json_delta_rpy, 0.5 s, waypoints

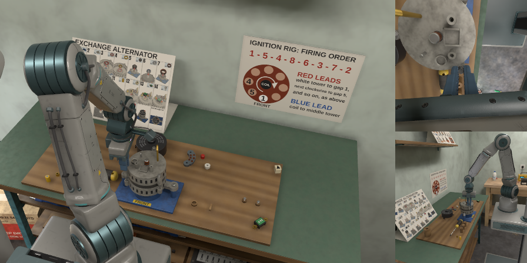R 375 86 164, 0 0 -100, -99 -12 0, 9. Base. Camera -416 -314 1087, 73 16 -67, 26 -96 4

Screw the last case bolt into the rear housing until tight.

{"arm": {"position": {"x": 0.4, "y": -1.8, "z": 0.9}, "rotation": {"roll": 0.1, "pitch": -0.2, "yaw": -64.6}, "grip": 0.00}}
